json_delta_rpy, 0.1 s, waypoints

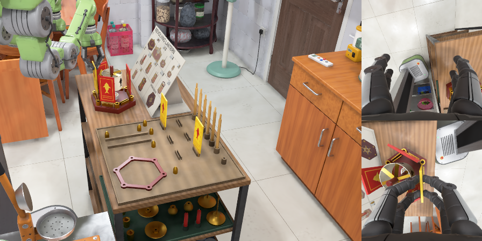R 414 137 201, 0 -12 -99, -96 26 -3, 0, tips 19 -9 147, 18 7 147, -18 8 147, -18 -8 147. L 374 468 169, 0 0 -100, 89 -46 0, 126, tips 18 74 147, 18 -74 147, -18 -74 147, -18 74 147. Base. Camera -231 -1422 1028, 49 67 -56, 82 -56 4

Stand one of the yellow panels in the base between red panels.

{"right": {"position": {"x": 0.5, "y": 0.5, "z": -3.0}, "rotation": {"roll": 0.3, "pitch": -0.3, "yaw": 0.0}, "grip": 0.01, "thumb": {"thumb_x": 0.0, "thumb_y": 10.0, "thumb_z": -5.0}, "index": {"index_x": 0.0, "index_y": -14.8, "index_z": -7.3}, "middle": {"middle_x": 0.0, "middle_y": -12.6, "middle_z": -6.0}, "ring": {"ring_x": 0.0, "ring_y": 14.5, "ring_z": -6.8}}, "left": {"position": {"x": -0.5, "y": 0.0, "z": 0.0}}, "base": {"forward": -0.5, "left": 0.3, "turn_left": 0.0}}
